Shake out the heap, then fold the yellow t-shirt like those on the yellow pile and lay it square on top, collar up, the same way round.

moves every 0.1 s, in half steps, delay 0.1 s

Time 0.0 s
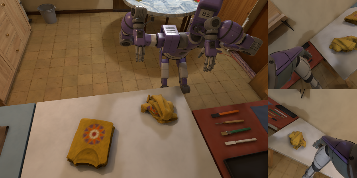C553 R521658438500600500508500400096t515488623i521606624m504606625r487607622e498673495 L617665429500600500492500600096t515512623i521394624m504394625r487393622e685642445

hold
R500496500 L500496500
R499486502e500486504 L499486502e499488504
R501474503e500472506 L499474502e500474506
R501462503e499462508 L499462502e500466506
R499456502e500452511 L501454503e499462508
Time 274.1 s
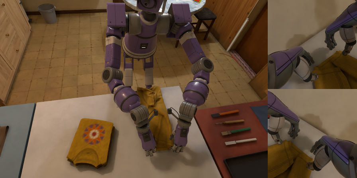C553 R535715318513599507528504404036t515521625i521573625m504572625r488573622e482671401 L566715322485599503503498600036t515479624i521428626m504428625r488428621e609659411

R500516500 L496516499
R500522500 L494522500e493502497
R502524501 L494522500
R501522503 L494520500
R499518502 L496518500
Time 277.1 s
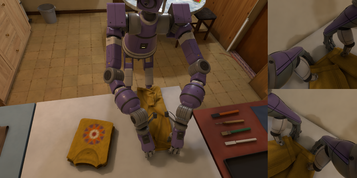C553 R536723319513599507528503404035t515522624i521572625m504572625r488571622e483674402 L563723322485599503503498600035t515478624i521429626m504428625r488428621e605661411

R498506506t500505500i500495500r500494500 L500506506i500506500m500505500r500504500
R497504507t500506500i500495500m500495500r500494500 L502506507t500495500i500506500m500505500r500504500
R497506507t500505500i500495500m500495500r500494500 L502506507t500496500i500506500m500505500r500504500
R498506506t500505500i500495500m500495500r500494500 L502506507t500496500i500506500m500505500r500504500
R498506506t500505500i500495500m500495500r500494500 L502506507t500496500i500506500m500505500r500504500
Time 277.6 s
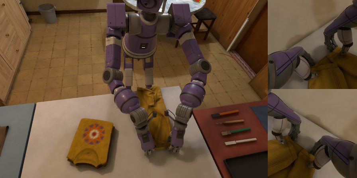C553 R535723320513599507528503404021t515528625i521564625m504564625r488562622e482675403 L563723324485599503504498600020t515472624i521438626m504436625r488434621e607662412

R498506506t500505500i500495500m500495500r500494500 L502506507t500496500i500506500m500505500r500504500
R497506507t500505500i500495500m500495500r500494500 L502506507i500507499m500505500r500504500
R497506507t500505500i500494500m500495500r500494500 L500506506t500497500i500507499m500505500r500504500
R498506506t500505500i500494500m500495500r500494500 L500506506t500497500i500507499m500505500r500504500
R498506506t500505500i500494500m500494500r500494499 L502506507t501497501m500505500r500504500
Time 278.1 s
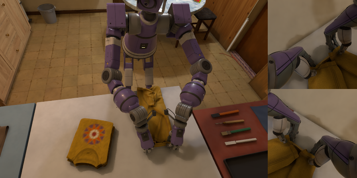C553 R535723322513599507528503404008t515535625i521557626m504558626r487554622e480676404 L563723325485599503504498600007t514466624i521446626m504443625r488440621e609662413

R498506506t500506499i500493499m500494499r500494499 L502506507t501497501i500506499m500505500r500504500
Rt500506499i500492498m500493499 Lt500495500i499507498m500506499r500504500
Rt500502499i500491498m500493499r500498500 Lt500493499m500507499r500504500
Ri500497499m500493499 L502508501501500498500t500497499i499503499m500507499r500504500
Rt501510497i499494498m500496498 Lt501489497i499508498m500504498r500507500
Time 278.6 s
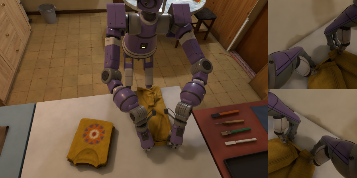C553 R535723322513599507528503404003t515535625i522553626m504552627r487547621e480677404 L563723326485599502503498600003t515465625i521448626m504447627r488446621e610662413

Rt502523492i498488495m501494496 L504508501t503476491i498515494m501507495
Rt503533486i498481491m501492494 Lt504466485i498521491m501510494
Rt504535484i498480490m501490494 L504506501t505465484i498521491m501511494
Lt505465484
hold
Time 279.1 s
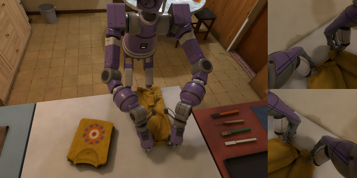C553 R535723323513599507528503404001t515537625i522553626m504553626r487547622e480677404 L563723326485599503504498600001t514465625i521449626m502448626r488453621e609662413

Lt505465484
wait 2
R499492504 L503492503
R499476508500502500500 L502476507498498499500
R500462511498502499500 L500462511496498499500t504468486i498519491m502510495
R499456515496500500500 L501458515494500498500t503476491i498514494m502507496
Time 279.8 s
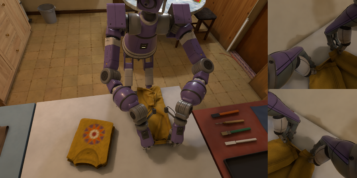C553 R535719324513599507527503404001t515538625i522553626m504553626r487547622e478677405 L563719327485599502503499600000t514464625i521449626m502449626r488453621e611662414

R497456518496500500500 L500458517t502482494i499511496m502506497
R497454520496500499500 L499456521496500499500t503482494
R496454526494500498500 L496454526494500500500
R497454535492500499500 L498454533492500499500t503480493i499513495
R496456539492500499500 L498454540493500497500t503477491i498514494m501507496e534484517
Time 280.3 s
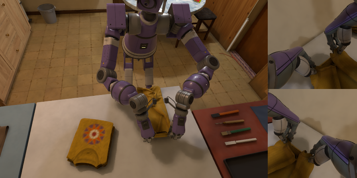C553 R534707330514599501527498404001t515538625i522554626m504553626r487547622e473678406 L563707333487599496503504600001t514464625i522449626m504448626r488453621e619658417

R496456544494500498500 L496456544493500497500t503474490i498516494m501508496e532482516
R496462545494500498500 L496462544492500499500t504471488i498518492m501509495
R496466545492500499500 L496466545492500499500t504473489i498517493
R498470546492500499500 L496472545494500498500t504471488i499518492
R496474545494500500500 L496474544494502498500t504468486i497519492m500510495
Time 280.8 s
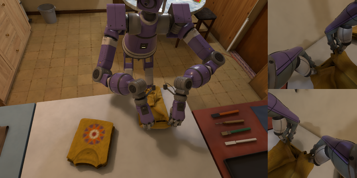C553 R533695343515598492527488404001t515538625i522554626m504553626r487547622e464682411 L562695346489598487502513599000t514464625i525451625m505448626r488453621e628655423

R496478545494500500500 L496476544494502500500t504470487i495515493
R497480542494500498500 L495480541494500500500t504479492i498512495m499507496
R497484537494500498500e481504510 L497486537494500498500t504482494i499510496m500506497
R496488533496500499500 L498488533494500498500
R499494521498500499500 L499494521
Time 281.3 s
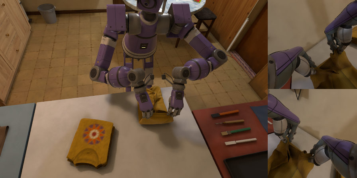C553 R532690353517598487526483405001t516538625i522554626m504553626r487547622e460684414 L561690356490598481503519598000t513463625i521450626m504448626r488453621e632655427

hold
R500500500
hold
hold
hold
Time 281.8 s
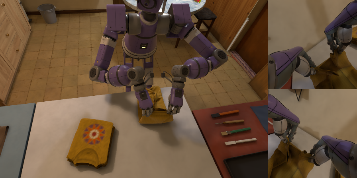C553 R532689354517598486526482405001t516538625i522554626m504553626r487547622e459684415 L561690357490598480503520598000t513463625i521449626m505448626r488453621e633656428

hold
hold
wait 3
B496500500
B485500500
B469501499
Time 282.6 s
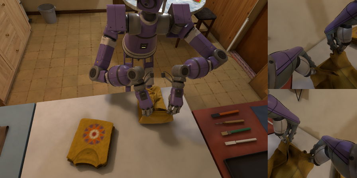C553 R532690354517598487526482405001t516538625i522554626m504553626r487547622e459684416 L561690357490598481503520598000t513463625i521449626m505448626r488453621e633656428

B455501499
B447501499
B445501499
B447501498
B458501499
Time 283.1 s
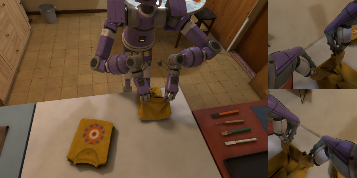C553 R529689382517598486526482405001t516538625i522554626m504553626r487547622e457684445 L558690384490598480504520598000t513463625i521449626m505448626r488453621e630656457

B471501499
B487501500
hold
hold
hold
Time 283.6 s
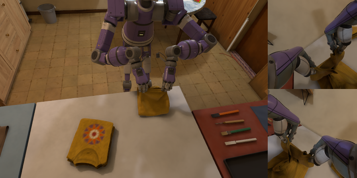C553 R529689392517598486525482405001t516538625i522554626m504553626r487547622e456684453 L557690394490598480504520598000t513463625i521449626m505448626r488453621e630656464

hold
hold
hold
hold
hold
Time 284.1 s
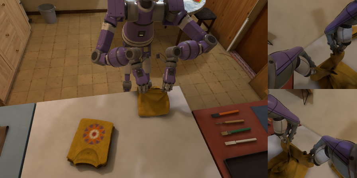C553 R528689392517598486525482405001t516538625i522554626m504553626r487547622e456684453 L557690394490598481504520598000t513463625i521449626m505448626r488453621e630656464

hold
hold
hold
R498504510496500499500 L498504510496500499500
R496508522492500499500 L496508522492500499500
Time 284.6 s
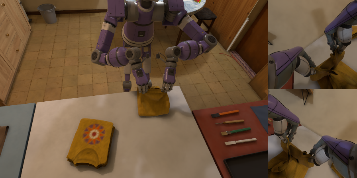C553 R529689392517598486525482405001t516538625i522554626m504553626r487547622e456684453 L557690395490597480504520598000t513463625i521449626m505448626r488453621e630656464

R495510530492500499500 L495510530492500499500
R494512532490500498500 L496512533490500498500
R494514534488500498500 L496514533488500498500
R493516536488500498500 L496518535488500498500
R495518537488500498500 L497518537488500498500
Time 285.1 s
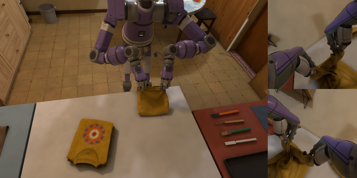C553 R527693400519595476525472407000t516538625i522554626m504553626r487547622e451689460 L556693403491595471504530595000t513463625i521449626m505448626r488453621e632660469

R497520537488500498500 L497518537488498498500
R497522537486502497500 L497522537486500497500e503520520
R496524539484502496500 L497524535484500496500e503520520
R497524537484500496500 L496524533486500497500
R495526537485500499500 L496526533486500497500
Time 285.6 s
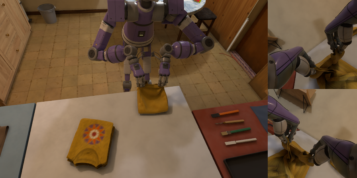C553 R526698410521591464523459412000t515538625i522554626m504553626r487547622e446694473 L555698412493591458505542591000t513463625i521449626m505448626r488453621e633666475

R496526533486500497500 L499526532486500497500
R497528531486500497500e481506551 L500526530486500497500
R500526530486500497500e485504546 L498524527486500497500
R499524525486502497500 L500524523486500497500
R500524522488502498500 L501526520488500498500
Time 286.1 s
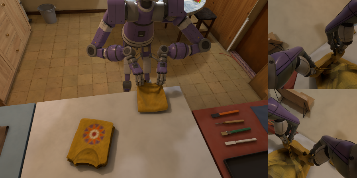C553 R526705418523585452522447418000t516538625i522554626m504553626r487547622e441697487 L555705420496584447506554584000t513463625i521449626m505448627r488453621e633673481

R503522520490500498500i497479491 L504524518490500498500
R503520516490500498500 L504520517490500498500
R501518513492500499500 L504516512492500499500
R501510509494500498500t503530485 L502510507496500499500
R499504502498500499500i498477490
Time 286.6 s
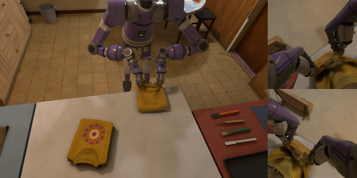C553 R526710423525579444521440423000t516540624i521555627m504553626r487547622e440698497 L555710424497579439507561579000t513463625i521449626m505448627r488453621e633677487

hold
R500500500
L500500500
Ri496478490
hold
R500502500498500499500 L499504502498500499500
R499506502 L500506504496500500500
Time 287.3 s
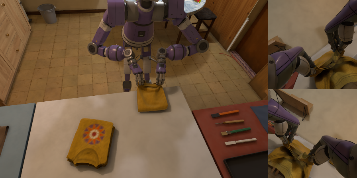C553 R526710423525579444521439423000t516540624i522554627m504551625r487547622e440699499 L555710424497579439507561579000t513463625i521449626m505448627r488453621e633677488

R499510502496500499500 L500508504496500500500
R499512502494500500500 L500512504494500498500
R500512500494500500500 L498514506494500498500
R500512500494500498500 L499512508494500500500e496506500
R499514502494500498500 L500512506494500500500e496504500
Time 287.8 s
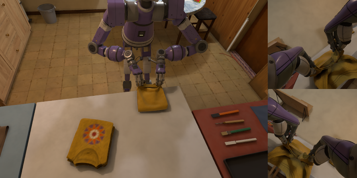C553 R526713423525576441520436426000t516540624i522554627m504551625r487547622e440699501 L555713425498577436508564576000t513463625i521449626m505447627r488453621e632679489

R499514502494500500500 L500512504494500498500
R499510502494500500500 L500512506494500498500
R499510502496500499500 L500510504
R500506500 L499506502496500499500
R500502500498500499500 L499502502498500499500
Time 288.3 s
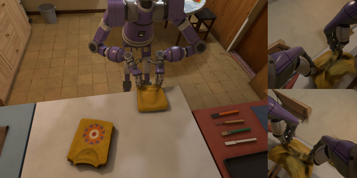C553 R526716423526573437520432429000t516540624i522554627m504551625r487547622e441699505 L555716426498573432509568573000t513463625i521449626m505447627r488453621e631680490

hold
L502500501
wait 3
R499500497 L501500498
hold
hold
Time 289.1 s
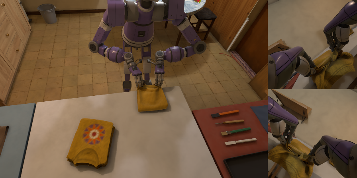C553 R526716423527572436519431430000t516540624i522554627m504551625r487547622e441699505 L555716426499573431509569572000t513463625i521449626m505447627r488453621e631681490

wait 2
R500498500498500499500t501518493i498490496m500501499r499510503 L502498501498498499500t503494499i501500500m499497500r498490503
Rt499483503i500520503m500528504r497535505 Lt502522503i501473504m499471503r498471506
R499498502497500501500t499457502i500543500m500547502r498552502 L500498500497500501500t502544500i500453501m499452500r497452503
R499496502t500446499i500549497m501549499r500543499 L499496502t501546498i499451497m500453497r499457499
R499496502498500499500i499534495m501531496r503524497 L499496502498500499500t501532495m501471496r502473496
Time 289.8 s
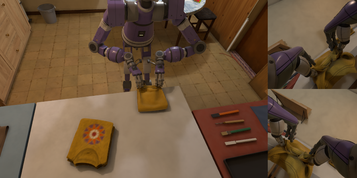C553 R526715423526571435519430431031t515527627i522572629m503575629r485578627e441699505 L555715426499572430508570571040t515480628i522426630m503423630r485426627e631681490

R500498500496500499500t500482496i499515496r503512496 L500498500496500499500i500486496r503487497
R500498500r502507497e499498497 L500498500r502491497
Rr500505498e498498495
hold
hold
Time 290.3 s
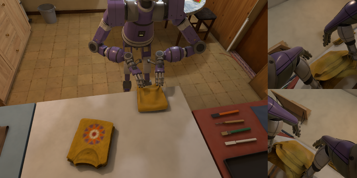C553 R526715423527570434519429432096t515488623i521606624m504606625r487607622e441699505 L555715426499570429509571570096t516512623i521394624m504394626r487393621e631681491

hold
R499500504498500499500 L499500504498500499500
R499498508496500499500 L498498510496500499500
R498498512494500498500 L500498513494500500500
R498496512494500500500 L500498513494500500500
R498498512494500500500 L499498515493500497500
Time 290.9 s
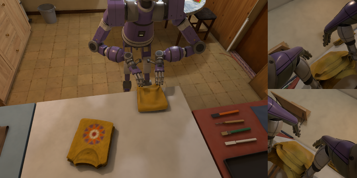C553 R526714424527568432518427434096t515488623i521606624m504606625r487607622e440699507 L555714428499568427509573568096t516512623i521394624m504394626r487393621e631682492

R498500512493500497500 L499498515493500497500
R495500513493500497500 L501500515492500499500
R495502513492500499500 L500500517492500499500
R495502513490502498500 L500502517492500499500
R497502514492502499500 L498504516492500499500
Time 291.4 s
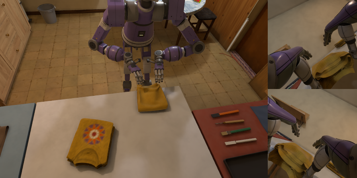C553 R525714428528563427518422440096t515488623i521606624m504606625r487607622e439698511 L555714432501563422510577562096t516512623i521394624m504394626r487393621e630683494

R497504514492500499500 L498504516492500499500e496504500
R497504514493500497500 L499504515493500497500
R498506512494500498500 L500504513494500498500
R498506512494500500500 L501506513494500500500
R496506509494500500500 L501506513494500500500
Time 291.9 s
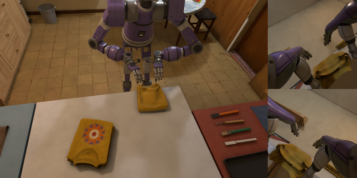C553 R524714431529557423516418445096t515488623i521606624m504606625r487607622e439697514 L555714436501557418511582557096t516512623i521394624m504394626r487393621e629684496

R496504509 L500506511496500499500
R498502506498500499500 L500502504498500499500
L500500500
hold
hold
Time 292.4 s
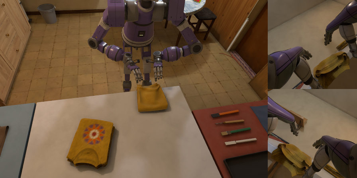C553 R524715433529554421516416448096t515488623i521606624m504606625r487607622e438697515 L555715438501554416512583554096t516512623i521394624m504394626r487393621e629685497

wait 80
R499504502496500500500 L499506504497500501500
R500508504493500502500 L497510507495502502500
R500512506493502502500 L496512509493502502500
R500514504493502502500 L496514509493502502500
R499514504492502504500 L497516507492502504500
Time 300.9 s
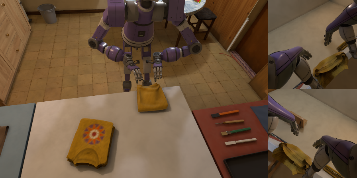C553 R523717434528551419516414451096t515488623i521606624m504606625r487607622e439697515 L555717439500551414511585551096t516512623i521394624m504394626r487393621e628686498

R499514502490502503500 L497516503492502504500
R501516503490504503500 L497518503490504503500
R501518503490504503500 L499518502490504503500
R502518501490502503500 L500518500490502503500
R501520498489502502500 L501520496489500500500
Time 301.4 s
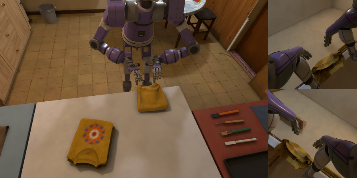C553 R523721434524545414517411459096t515488623i521606624m504606625r487607622e441699514 L554721440496544410510590543096t516512623i521394624m504394626r487393621e626689498

R502520490487500500500 L502520488489500500500
R504520482487500500500 L505518481489500500500
R506516479492500499500 L505514476492500499500
R505510476494500500500 L505508476494500498500
R505504474494500500500 L505502476496500499500
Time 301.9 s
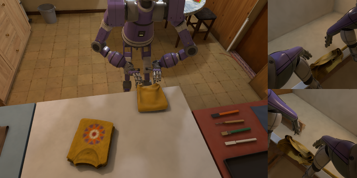C553 R524725431524535409517407468096t515488623i521606624m504606625r487607622e445701510 L555726437496535406510593534096t516512623i521394624m504394626r487393621e622691497

R505502474 L505500474496500500500
R505500474498500499500 L505500474e498496482
R504500474498500499500 L505500474498500499500
R503500475 L504500478498500499500
R503500480498500499500 L503500480
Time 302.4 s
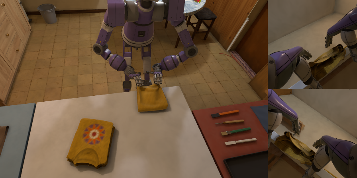C553 R526726424524531408517405472096t515488623i521606624m504606625r487607622e448703505 L556726430496531405510595531096t516512623i521394624m504394626r487393621e621691493

R502500488 L502500488
R501500496
hold
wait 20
R500498500t500501501i500499501m500499500r500498500 L500498500t499494501i500505501m500501499r500502500
R500496500502500501500t500504501i500495501m500495500r500495500 L500496500t499489502i500510502m500505500r500506500
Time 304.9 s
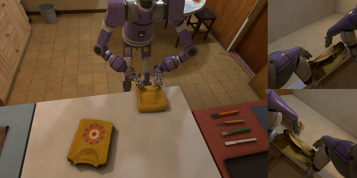C553 R526726421524531408516405473096t515488623i521606624m504606625r487607622e449703503 L556726427496531405511595530096t516512623i521394624m504394626r487393621e621691492

L502496501i500509501
R499498502t500506501i500493501m500495500r500495500 L501496503502500501500t500492501i500506500m500505500r500505500
R499496502502500501500t500506501i500494500m500495500r500495500 Lt500495500i500504500m500504500r500506500
R499496502i500495500m500495500r500495500 L499498502503500499500t500496500i500505500m500504500r500506500
R499498504i500496500m500495500r500495500 L499498502t500496500i500505500m500505500r500506500
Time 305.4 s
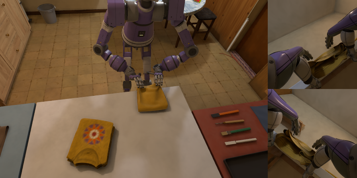C553 R526725421524532408517406471090t515494624i521597626m504600625r487600622e449703504 L557725427496532405510594531082t515499625i521405625m504400625r487401621e622690492

R499498504502500501500t500501500i500495500m500495500r500495500 L499496502t500495500i500505500m500505500r500506500
R499496504i500495500m500495500r500495500 L500496504502500501500i500505500m500505500r500506500
Rt500500499i500495500m500495500r500495500 Lt500496500i500505500m500505500r500506500
R499498504t500503499i500495500m500495500r500495500 L499498504t500496500i500505500m500505500r500506500
R499498504502500501500t500504500i500495500m500495500r500495500 L499496504502500501500i500505500m500505500r500506500
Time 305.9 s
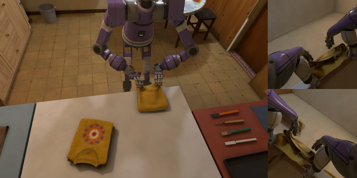C553 R526724422524533409517406470079t515497625i521590625m504592625r487592622e448703505 L557724428496533406511594533068t515494625i521413625m504407625r487410621e623690493

R499496504t500504500i500495500m500495500r500495500 L500496504t500497500i500505500m500505500r500505500
R500496504503500499500t500505500i500495500m500495500r500495500 Lt500497500i500505500m500505500r500505500
R501496503i500495500m500495500r500495500 L501498503502500501500t500496500i500505500m500505500r500505500
R499498502502500501500t500504500i500495500m500495500r500495500 Li500505500m500505500r500505500
R499498502t500505500i500495500m500495500r500495500 L499498502t500496500i500505500m500505500r500505500
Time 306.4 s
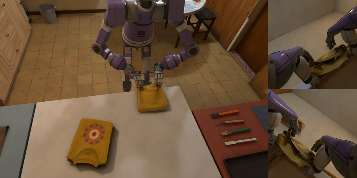C553 R526723423524535409517407469065t515504624i521582625m504584625r487584622e447702506 L556723429496535406510593534056t515489625i521421625m504415625r487419621e623689493

R499496502t500505500i500495500m500495500r500495500 L499496502503500499500t500496500i500505500m500505500r500505500
R499496502502500501500t500505500i500495500m500495500r500495500 L499496502t500496500i500505500m499505500r500505500
R499498502t500505500i500495500m500495500r500495500 L501496503t500496500i500505500m499505500r500505500
R499498502t500505500i500495500m500495500r500495500 Lt500496500i500505500m500505500r500505500
R499496502503500499500t500505500i500495500m500495500r500495500 L499498502502500501500t500496500i500505500m500505500r500505500
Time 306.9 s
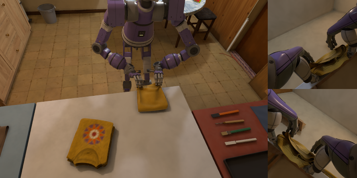C553 R525723424524536410518407467051t515510624i521575625m504577625r488577622e446702507 L557723430496536407510593536043t515483625i521428625m504423625r487426621e624689494

Rt500505500i500495500m500495500r500495500 L499496502t500495500i500505500m500505500r500505500
R499498502t500505500i500495500m500495500r500495500 L499496502502500501500t500495500i500505500m500505500r500505500
R499498502t500505500i500495500m500495500r500495500 L500498500t500495500i500505500m500505500r500505500
R500496500502500501500t500505500i500495500m500495500r500495500 L500498500502500501500t500495500i500505500m500505500r500505500
Rt500505500i500495500m499495500r500495500 L501496498t500495500i500505500m500505500r500505500
